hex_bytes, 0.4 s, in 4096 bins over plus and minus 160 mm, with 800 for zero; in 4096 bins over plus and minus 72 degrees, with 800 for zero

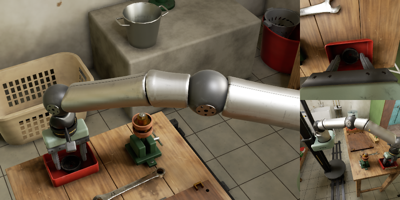R -223 942 796, 0 100 0, -91 0 -42, 63. Camera 973, 0 67 74, 100 0 0

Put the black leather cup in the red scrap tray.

8147D94D3800800800107
